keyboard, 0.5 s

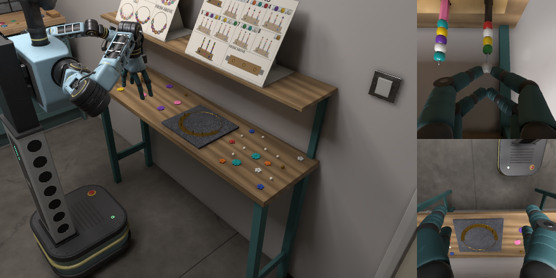R -269 635 1213, 0 100 0, -66 0 75, 112, tips 19 -66 131, 19 66 131, -19 66 131, -19 -66 131. L -459 725 1941, 63 54 55, -66 1 75, 9, tips 18 13 131, 19 -12 131, -19 -7 129, -19 7 129. Base. Camera 1706, 0 58 81, 100 -1 0

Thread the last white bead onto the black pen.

L> a1 f13 q1 j1 x9 index 0 -1 0
